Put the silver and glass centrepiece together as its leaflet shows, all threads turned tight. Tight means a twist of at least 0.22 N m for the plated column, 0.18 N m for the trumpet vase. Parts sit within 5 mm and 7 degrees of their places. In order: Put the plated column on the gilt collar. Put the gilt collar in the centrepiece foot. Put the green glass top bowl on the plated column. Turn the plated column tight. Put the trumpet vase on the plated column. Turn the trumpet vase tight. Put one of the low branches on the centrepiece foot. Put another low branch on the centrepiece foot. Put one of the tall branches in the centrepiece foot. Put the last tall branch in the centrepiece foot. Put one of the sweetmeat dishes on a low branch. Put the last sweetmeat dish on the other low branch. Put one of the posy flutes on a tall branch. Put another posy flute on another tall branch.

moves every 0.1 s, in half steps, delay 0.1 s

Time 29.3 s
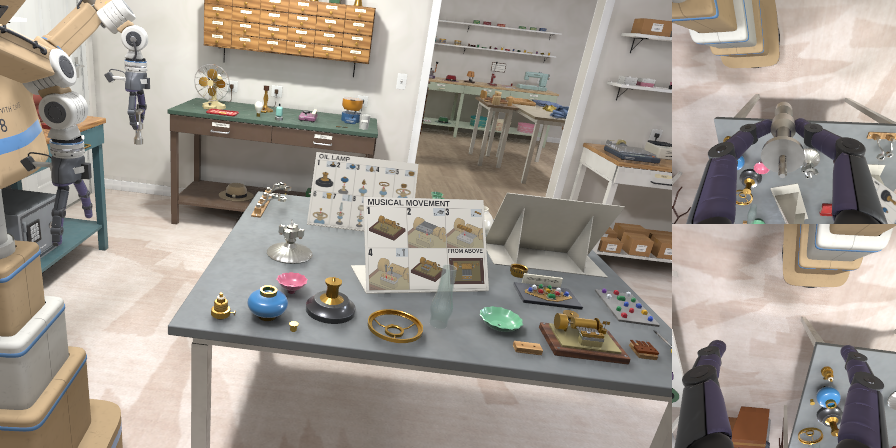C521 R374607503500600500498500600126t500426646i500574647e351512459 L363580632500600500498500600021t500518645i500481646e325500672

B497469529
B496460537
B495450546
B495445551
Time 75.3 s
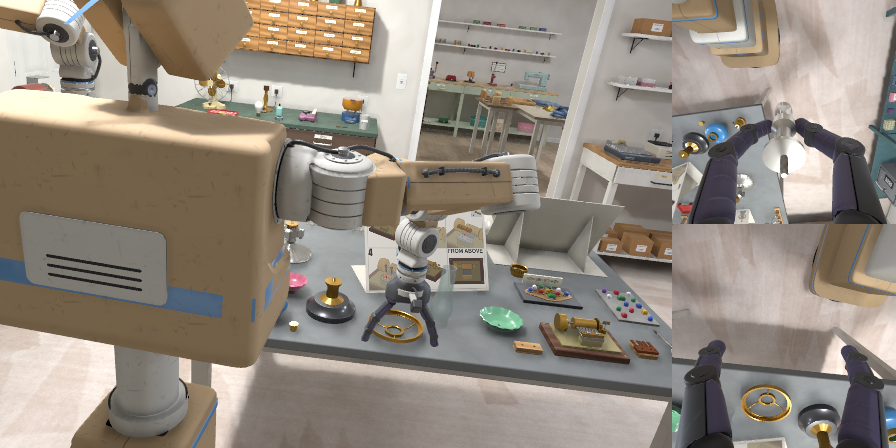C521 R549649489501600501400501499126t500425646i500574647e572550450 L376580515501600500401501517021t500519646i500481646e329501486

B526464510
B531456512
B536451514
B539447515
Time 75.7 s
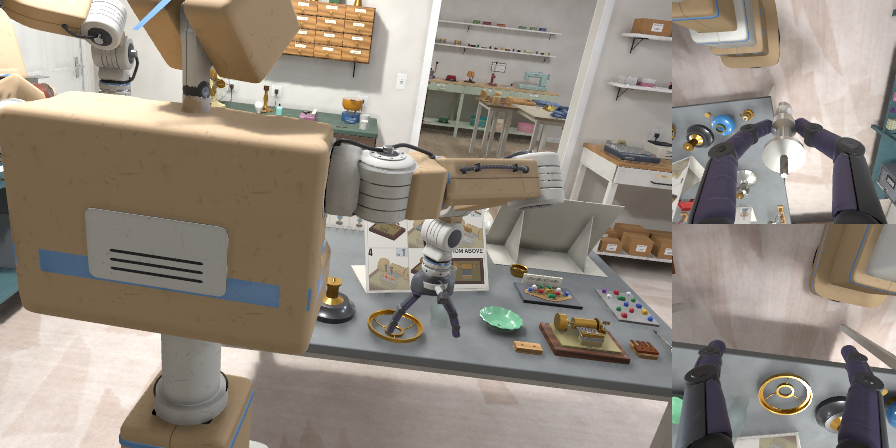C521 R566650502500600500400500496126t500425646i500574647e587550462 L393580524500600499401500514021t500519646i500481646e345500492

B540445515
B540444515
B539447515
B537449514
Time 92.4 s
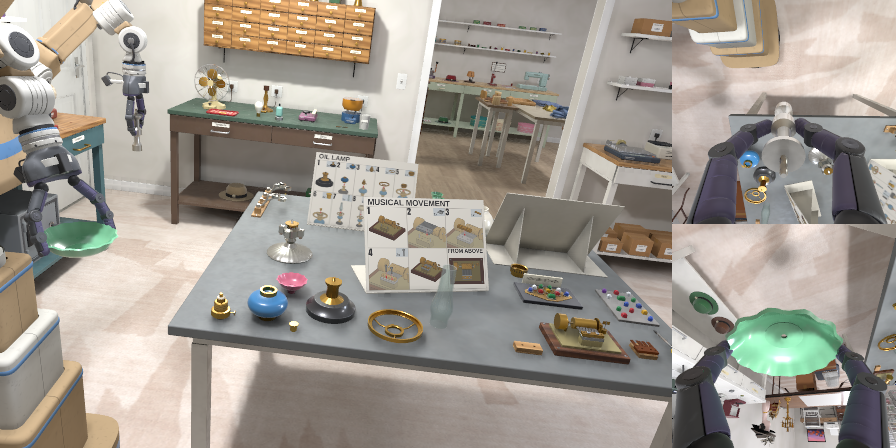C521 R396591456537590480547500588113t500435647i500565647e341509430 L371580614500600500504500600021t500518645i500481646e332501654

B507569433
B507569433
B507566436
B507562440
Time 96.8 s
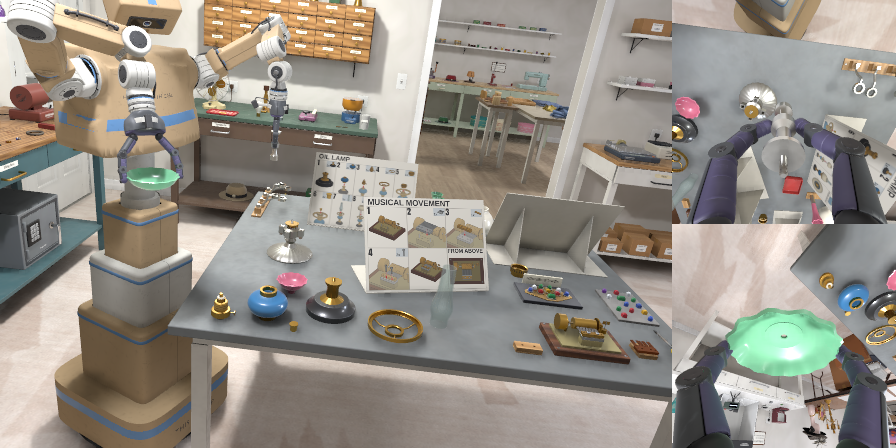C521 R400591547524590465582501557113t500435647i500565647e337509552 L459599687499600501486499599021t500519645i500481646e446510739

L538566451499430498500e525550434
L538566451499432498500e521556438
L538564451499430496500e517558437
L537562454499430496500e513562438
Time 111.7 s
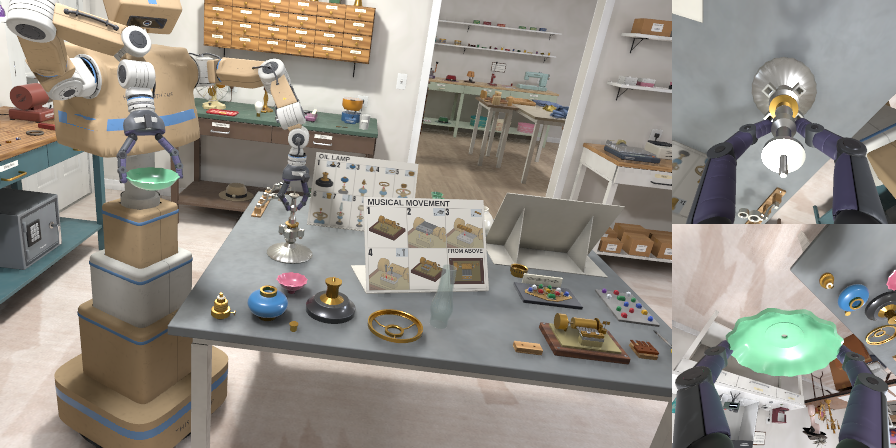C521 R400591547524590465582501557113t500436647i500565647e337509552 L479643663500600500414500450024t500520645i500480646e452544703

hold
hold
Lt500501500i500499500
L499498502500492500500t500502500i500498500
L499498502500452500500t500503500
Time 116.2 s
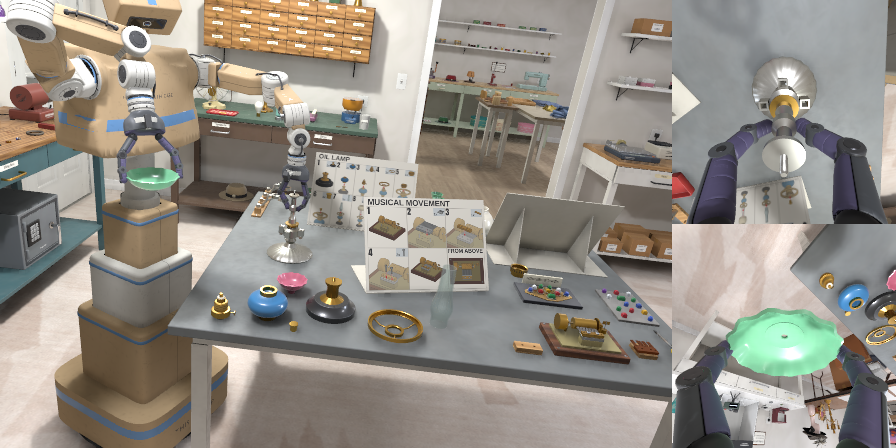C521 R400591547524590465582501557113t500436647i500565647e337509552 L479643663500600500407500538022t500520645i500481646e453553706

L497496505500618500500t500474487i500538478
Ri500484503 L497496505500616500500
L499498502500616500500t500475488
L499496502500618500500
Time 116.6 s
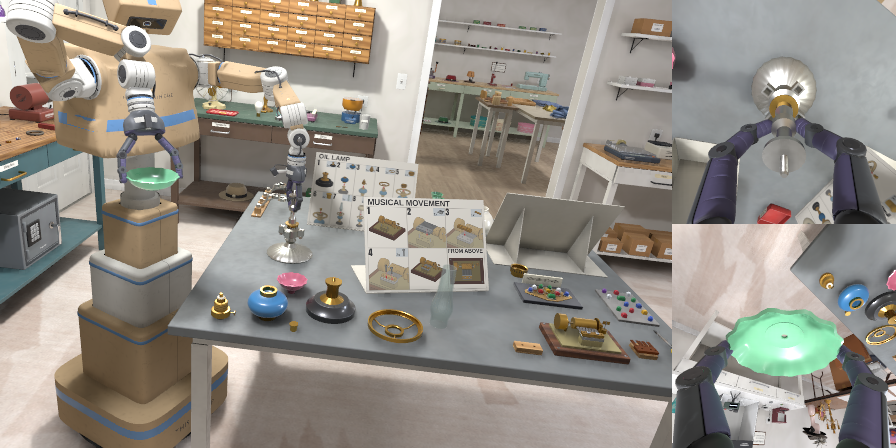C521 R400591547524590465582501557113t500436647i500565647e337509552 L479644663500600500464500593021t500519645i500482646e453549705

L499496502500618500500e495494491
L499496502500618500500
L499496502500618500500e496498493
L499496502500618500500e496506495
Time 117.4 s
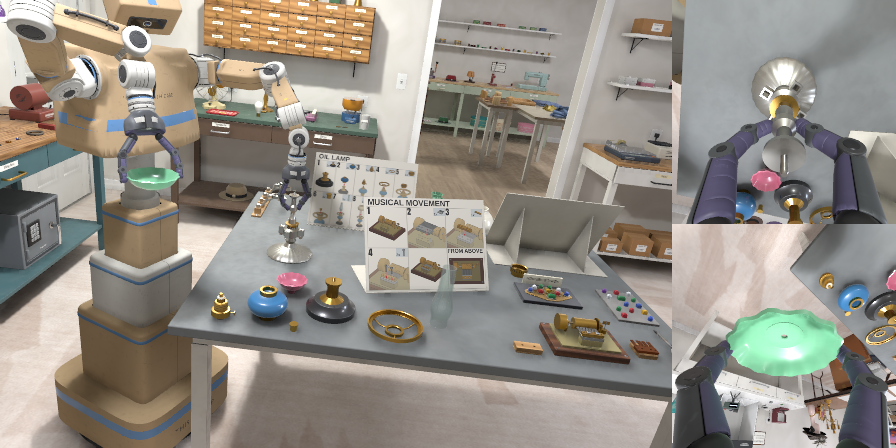C521 R400591547524590465582501557113t500436647i500565647e337509552 L479644663500600500597500523021t500519645i500482646e453546704

L496496501500618500500e500506494
L496496501500616500500
L496496501500618500500e498500492
L496496501500616500500e498508494
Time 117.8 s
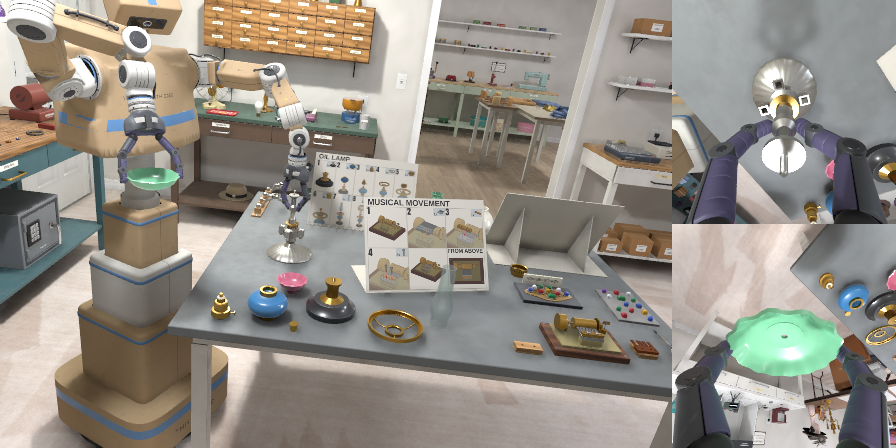C521 R400591547524590465582501557113t500436647i500565647e337509552 L479644663500600500581500441021t500519645i500482646e453547704

L496498501500620500500
L494498502500620500500e498504494
L494496502500618500500e497506497
L494496502501620502500e498510494
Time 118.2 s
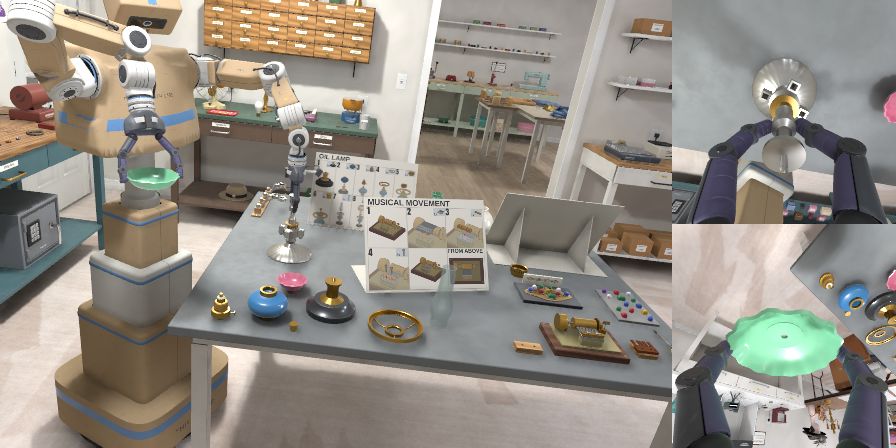C521 R400591547524590465582501557113t500436647i500565647e337509552 L479644663501600500510500400021t500519645i500482646e453546704

L494496502501618502500
L495496504500618500500
L495496504500610500500
L495498504500570500500
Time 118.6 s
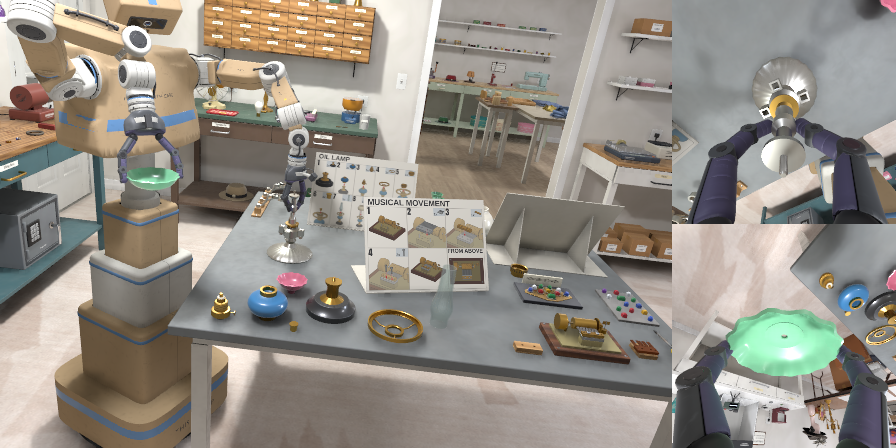C521 R400591547524590465582501557113t500436647i500565647e337509552 L479644663501600500431501428021t500519645i500482646e452545704

L495496504501528502500
hold
hold
Lt500481492i500530486
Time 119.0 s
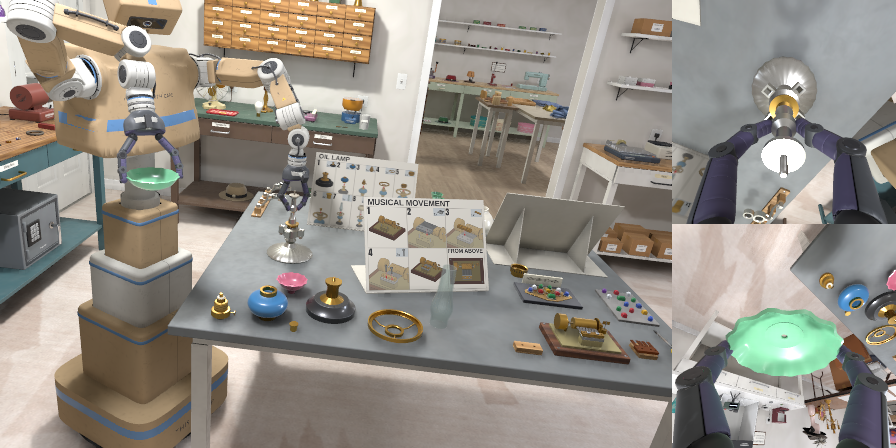C521 R400591547524590465582501557113t500436647i500565647e337509552 L479644663500600500412500453021t500519645i500482646e452544703

Lt500493498i500511497
Lt500501500i500499500
Lt500503500i500497500
Lt500504500i500497500
hold
Li500499499
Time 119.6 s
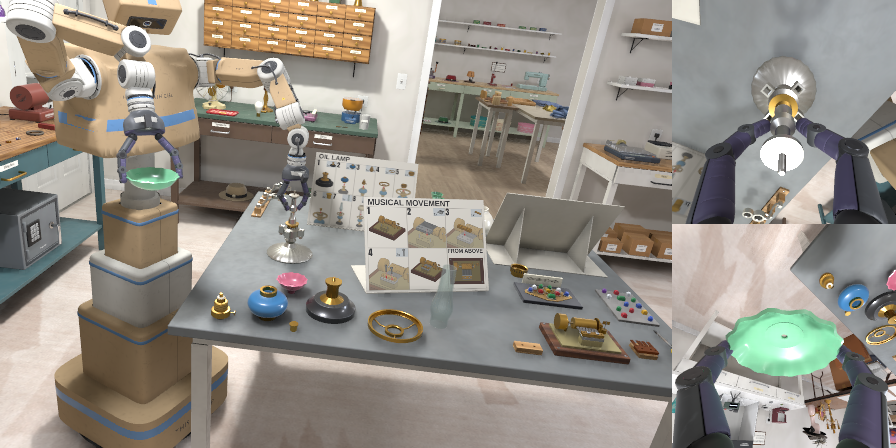C521 R400591547524590465582501557113t500436647i500565647e337509552 L479643663500600500412500453028t500522645i500477647e452543703

hold
Li500498500
Lt500501500
L499498504499492498500t500502500
L499498504499452498500i500499500
L499498502498408501500
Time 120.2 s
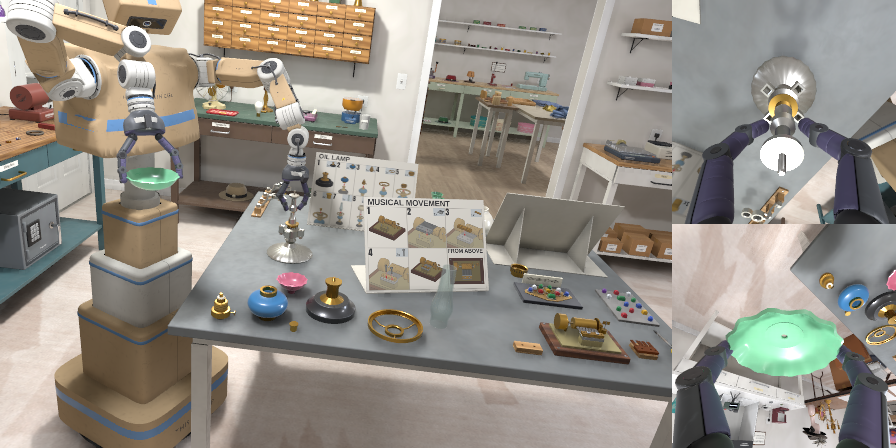C521 R400591547524590465582501557113t500436647i500565647e337509552 L479644663500600500413501451033t500525645i500475646e452544703

L499498502498384501500t500501501i500499500
L499498504500380500500
L497496503500380500500
L497498503500380500500
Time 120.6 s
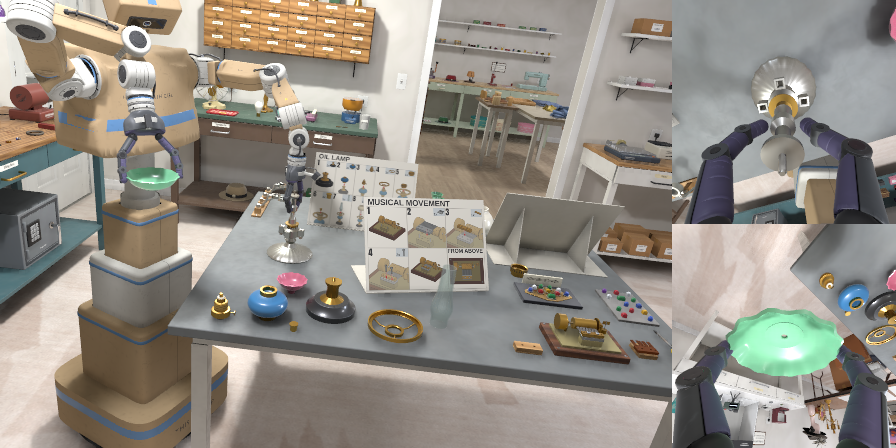C521 R400591547524590465582501557113t500436647i500565647e337509552 L479644663500600500470500405035t500526646i500474646e453548705

L497498505500380500500
L497498503500380500500
L497498503500380500500e496514495
L497498503500378500500
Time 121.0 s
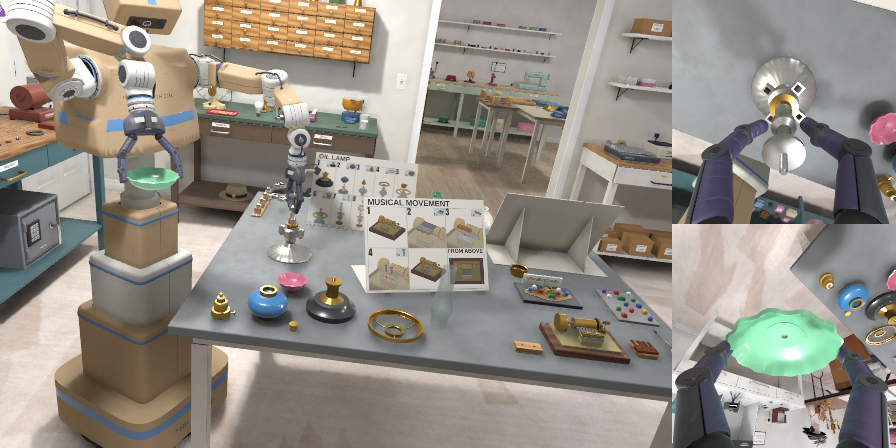C521 R400591547524590465582501557113t500436647i500565647e337509552 L479644663500600500553500415035t500526646i500474646e453553706

L497496503500380500500e498502492
L497498505502380499500e493496490
L499496502500380500500e495496491
L499496502499378498500
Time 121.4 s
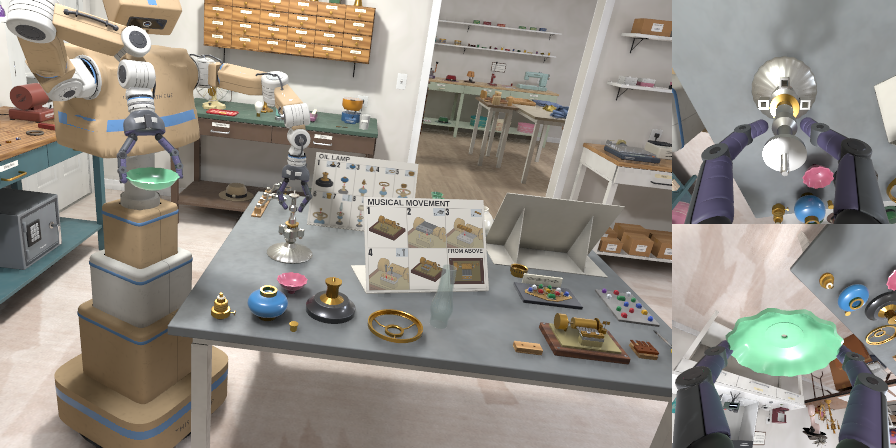C521 R400591547524590465582501557113t500436647i500565647e337509552 L479644663500600500599500486035t500526646i500474646e453553706

L497498505500380500500e496504495
L497498503500378500500e495498491
L497496503500378500500
L497496503500380500500e494504493
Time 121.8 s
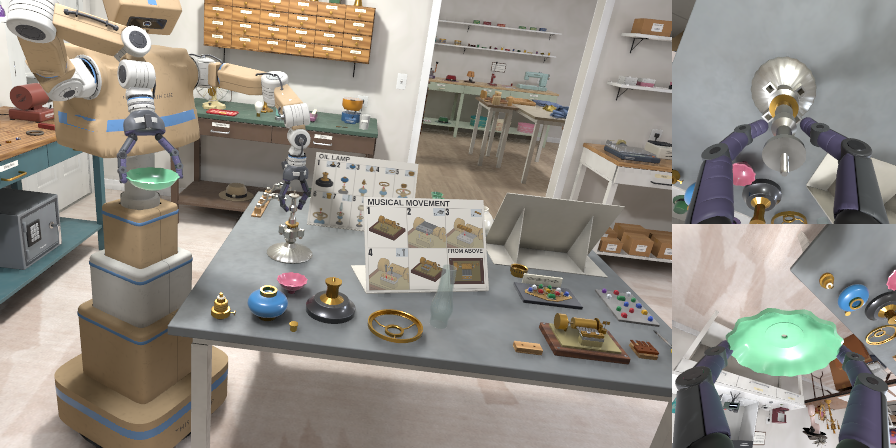C521 R400591547524590465582501557113t500436647i500565647e337509552 L479644663500600500574500568035t500526646i500474646e453553705

L497498505500380500500e496498493
L497498503499388498500e496496495
L497498503500428500500
L499496502498474501500
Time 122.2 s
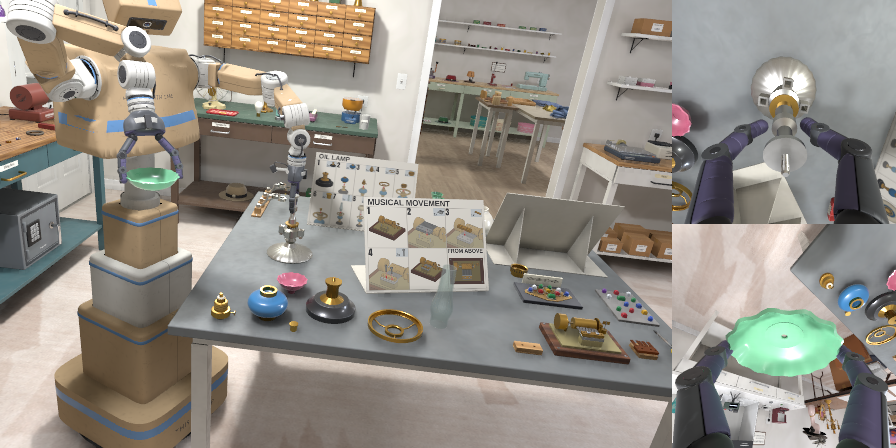C521 R400591547524590465582501557113t500436647i500565647e337509552 L479644663500600501497499600035t500526646i500474646e453553705

hold
hold
Lt500493500i500506500
L497496505500502500500t500497499i500503499
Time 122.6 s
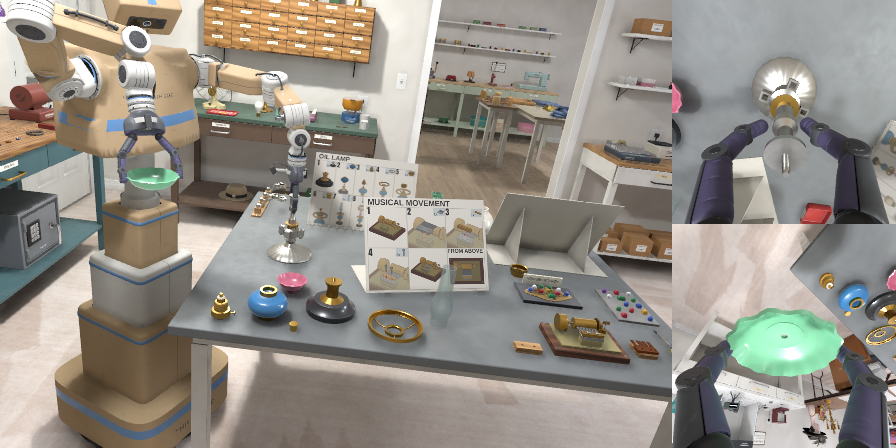C521 R400591547524590465582501557113t500436647i500565647e337509552 L479644663500600500486500599035t500526646i500474646e453553706

Lt500488496i500517495
Lt500499500i500504500
L497498503t500499500i500501500
L497498503500508500500t500488496i500516494
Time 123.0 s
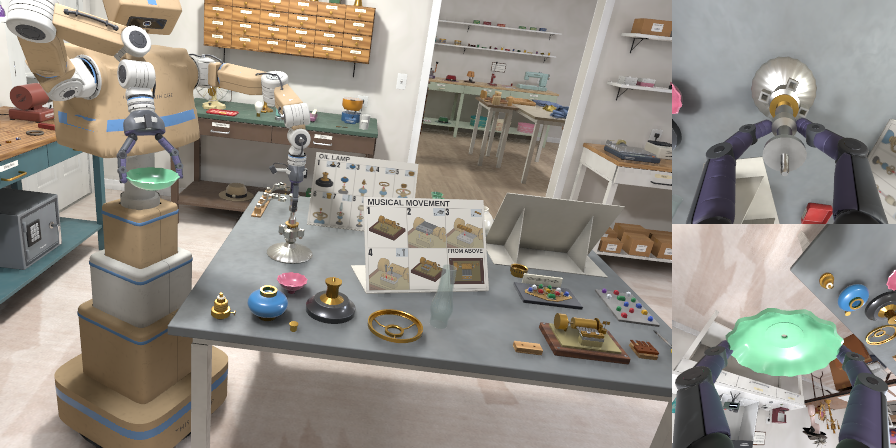C521 R400591547524590465582501557113t500436647i500565647e337509552 L479644663500600500487500599024t500521645i500480646e453553706

L497498503500546500500t500477490i500530485
L497498503500588500500t500474487i500536480
L497498503500612500500i500535482
L497496503500618500500t500474488i500536481
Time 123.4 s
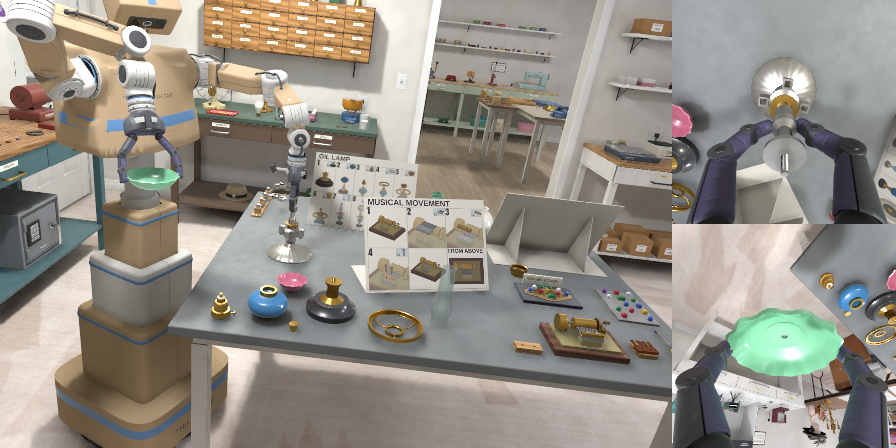C521 R400591547524590465582501557113t500436647i500565647e337509552 L479644663500600500518500598021t500519645i500482645e453552705

L497496503500618500500e495478489
L497496503500618500500
L497496503500618500500e498494492
L499496502500618500500
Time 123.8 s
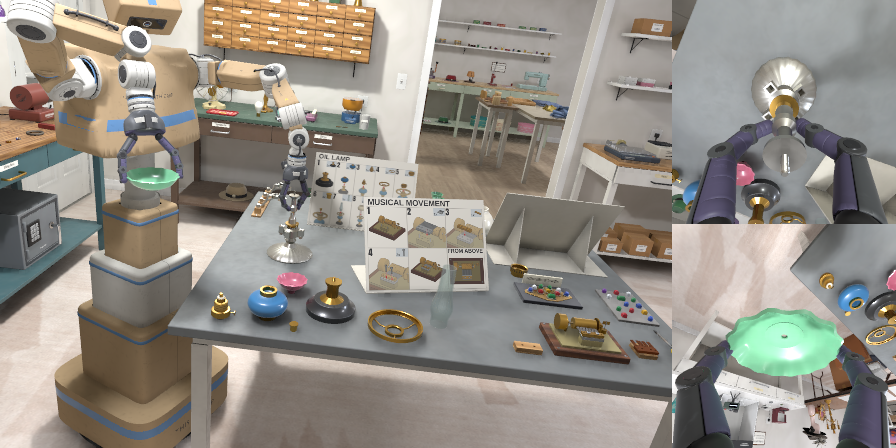C521 R400591547524590465582501557113t500436647i500565647e337509552 L479644663500600500586500551021t500519645i500482645e453547704

L499496502500620500500e498508494
L496496501500618500500
L496498501500616500500e496504493
L496496501500618500500e500506494
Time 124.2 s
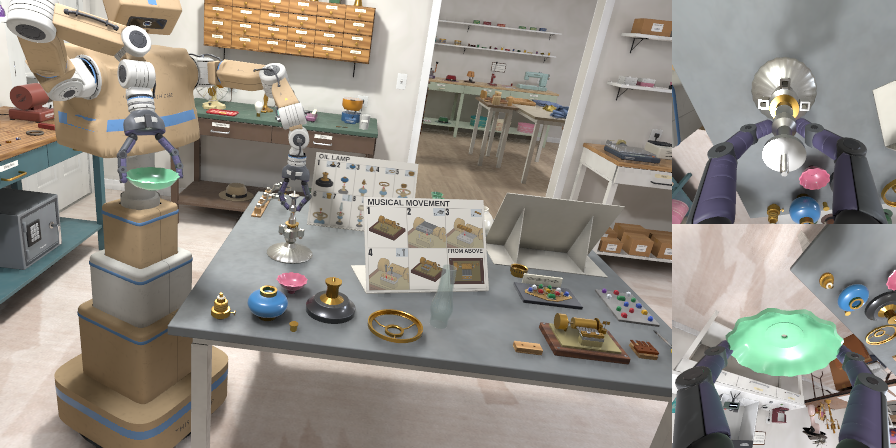C521 R400591547524590465582501557113t500436647i500565647e337509552 L479644663500600500595500469021t500519645i500482645e453547704

L496496501500616500500
L496496501500618500500e498506494
L496496501500610500500
L497496503500598500500e499504496
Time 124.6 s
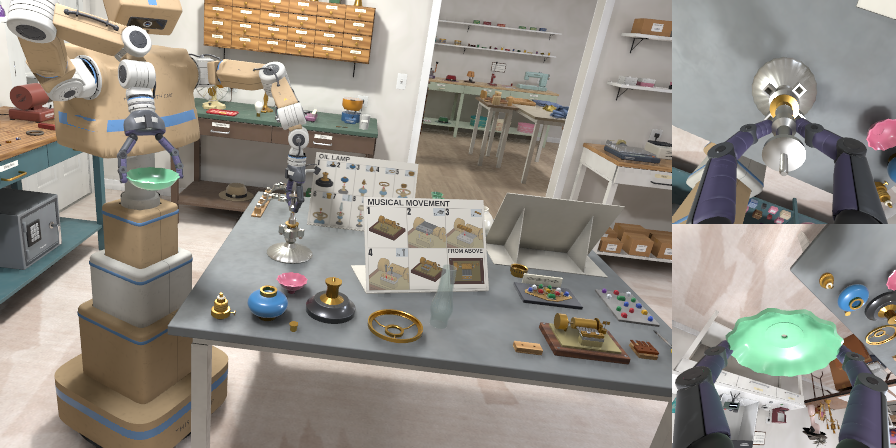C521 R400591547524590465582501557113t500436647i500565647e337509552 L479644663501600501539500408021t500519645i500482645e453547704

L497496503500584500500
L495496504500570500500e499508498
L495496504500554500500
L495496504500540500500
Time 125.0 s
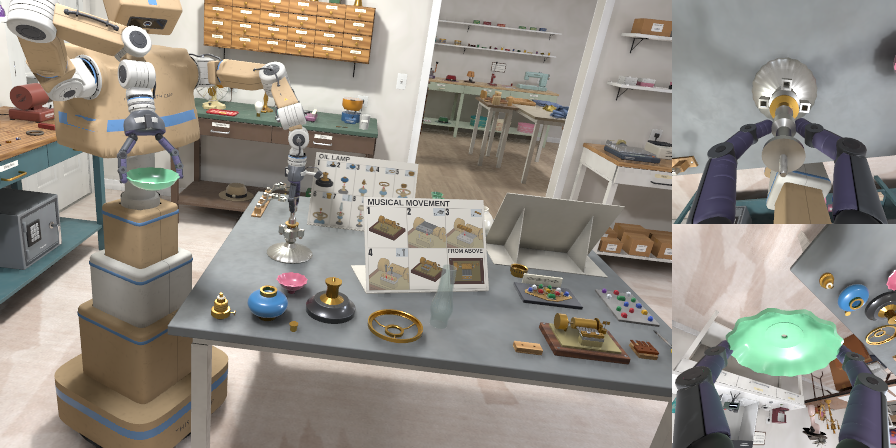C521 R400591547524590465582501557113t500436647i500565647e337509552 L479644663501600500479501402021t500519645i500481645e453547704

L497498503501524502500
hold
hold
L497496503499504498500t500481492i500529486
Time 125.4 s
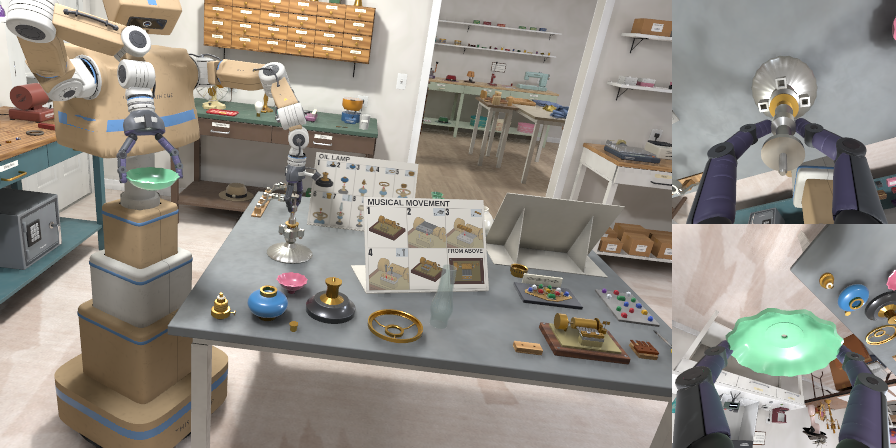C521 R400591547524590465582501557113t500436647i500565647e337509552 L479644663500600501462501407021t500519645i500481645e453547704

Lt500493498i500511497
L497488503t500501500i500499500
L499476502498502501500t500503500i500497500
L501464502t500505500i500496500
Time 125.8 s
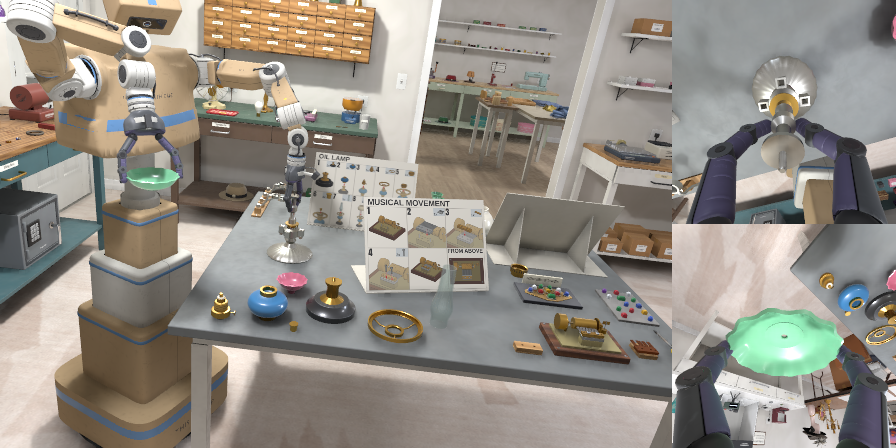C521 R400591547524590465582501557113t500436647i500565647e337509552 L479643663501600501461501408024t500520645i500480646e453546704

L499456502t500514500i500487500
L497446505t500512500i500488500
L497436505t500507500
L497432505i500497500
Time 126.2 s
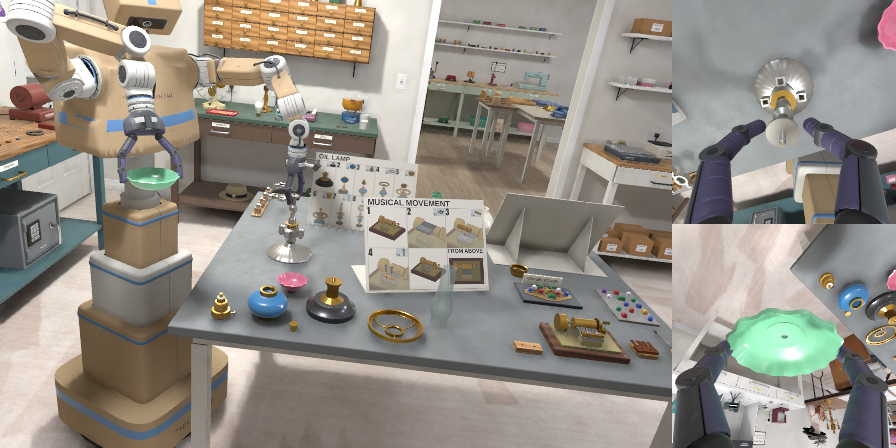C521 R400591547524590465582501557113t500436647i500565647e337509552 L479635663501600500461500408046t500532645i500469646e453540706

L492434509
L475436530t500501500
L457438554
L449442567
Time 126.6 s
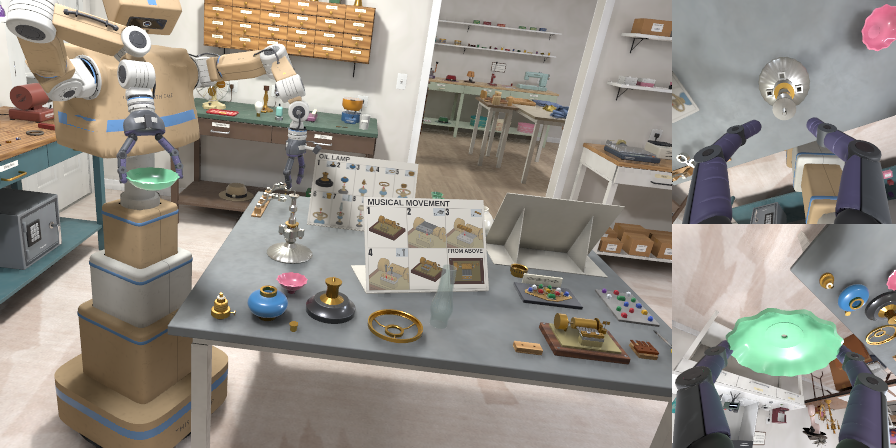C521 R400591547524591465582501557113t500436647i500565647e337509552 L477621665501600500461500408051t500534645i500466646e453531711

L445442575
L446442572e492454571
L444440573e485452571
L444442571e478452567
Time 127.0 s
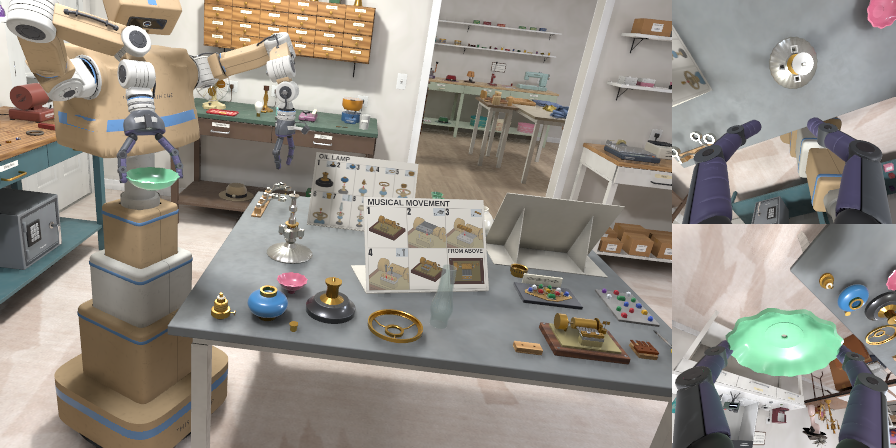C521 R400591547524590465582501557113t500436647i500565647e337509552 L466609679501600499461500408051t500535645i500466646e453521729

L442442571e472454567
L444444571e469460565
L445444568
L456454557e469474551
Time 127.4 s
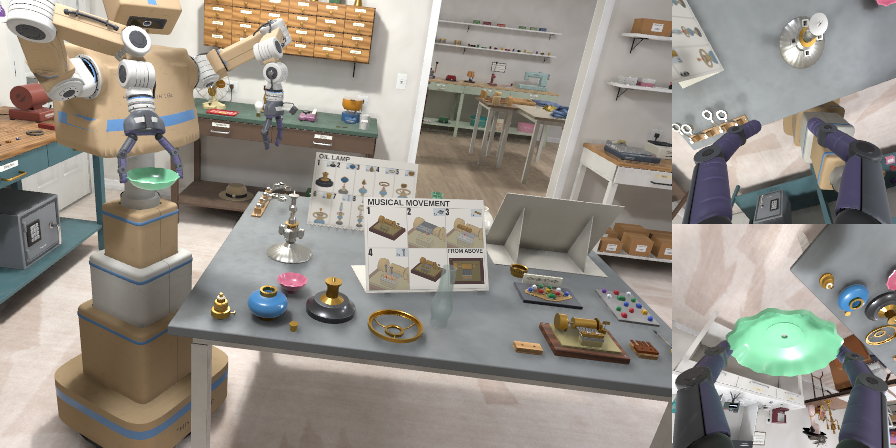C521 R400591547524591465582501557113t500436647i500565647e337509552 L455597693502600499461500408051t500535645i500466646e447511745

L468468541e470476534
L481482522
hold
L497498503502500501500
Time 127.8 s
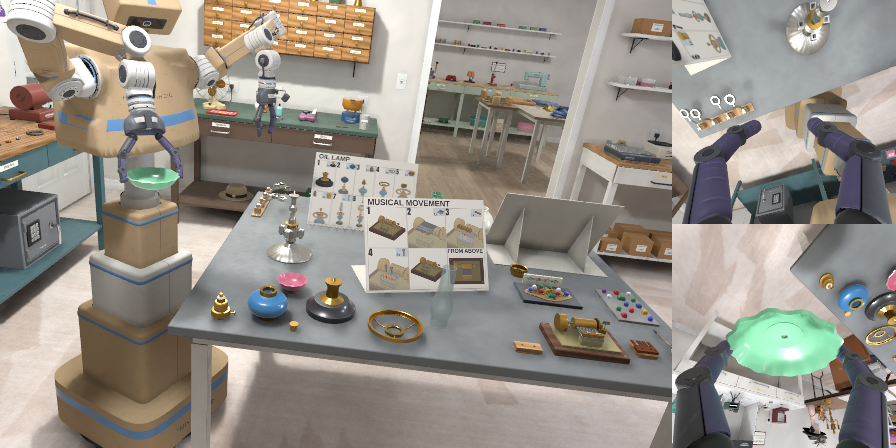C521 R400591547524590465582501557113t500436647i500565647e337509552 L448590701501600499461500408051t500535645i500466646e441507755

hold
L496498501
hold
B499503505
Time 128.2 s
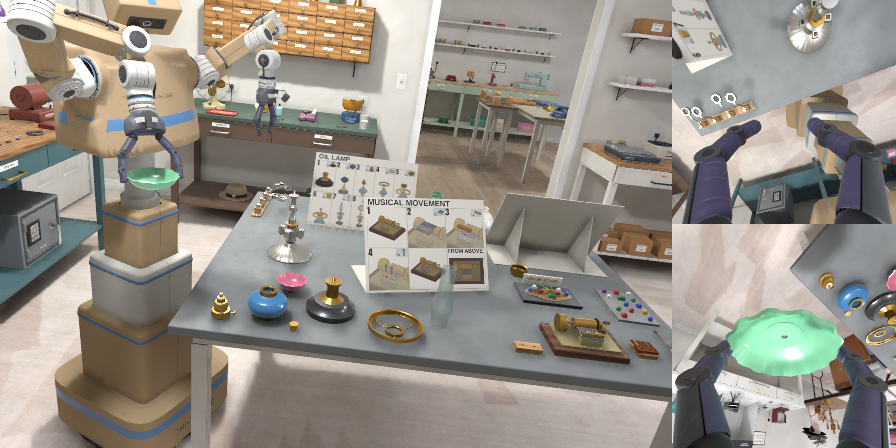C521 R400591547524590465582501557113t500436647i500565647e337509552 L448590702500600500461500408051t500535645i500466646e441507754

B498512519
L499498504 B496524537
B493533551
B492538559
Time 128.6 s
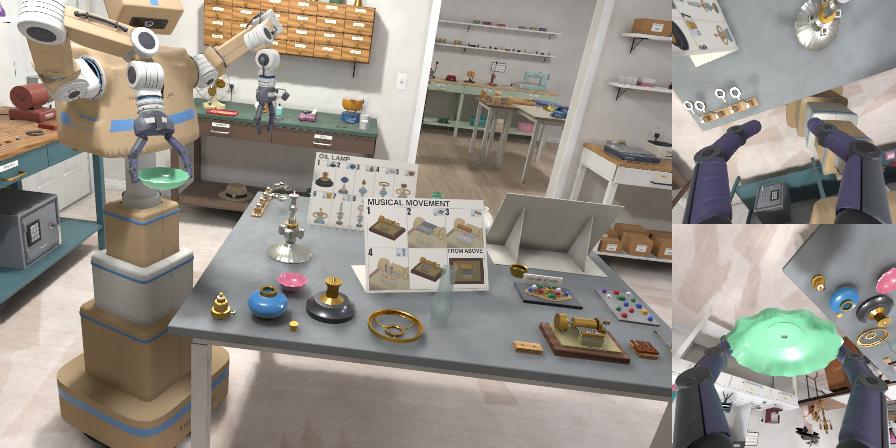C521 R407591554526591467579500562113t500436647i500565647e345509557 L447590710501600501466501406051t500535645i500466646e438507764

B492536557
B494529545
B496518528
hold
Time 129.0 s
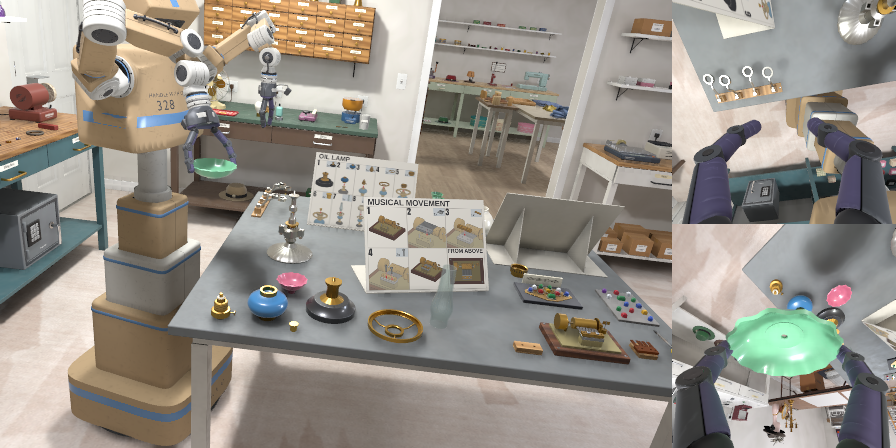C521 R430590582531590470568501573113t500436647i500565647e367509572 L445590742500600500481500402051t500535645i500466646e426507791

hold
hold
hold
hold
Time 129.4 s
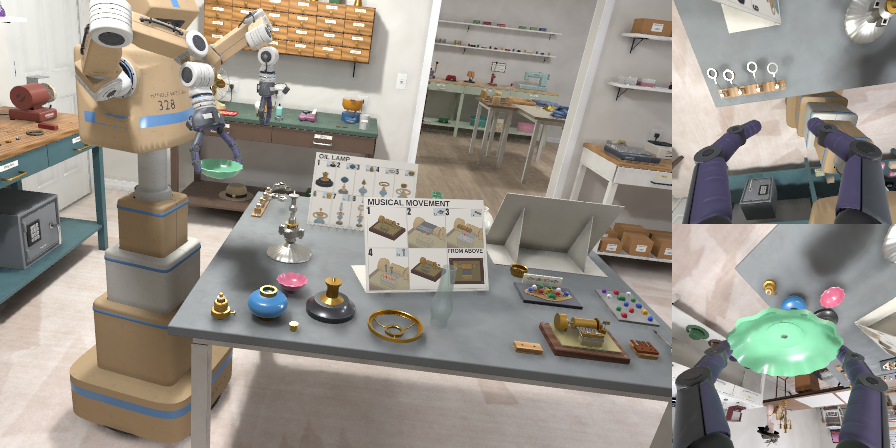C521 R432591583531591471567500574113t500436647i500565647e370509574 L443590744500600501483501402051t500535645i500466646e425506794

hold
hold
hold
R510504520501490502500
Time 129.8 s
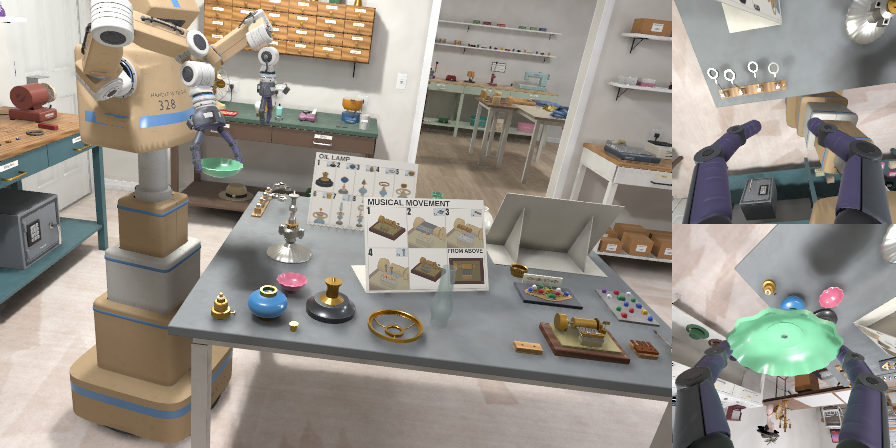C521 R432591584531590471567501575113t500436647i500565647e370509574 L443590745500600500483500402051t500535645i500466646e425507794

R526510547501478504500
R539516568504470505500
R547520582504462505500
R551522587504458505500
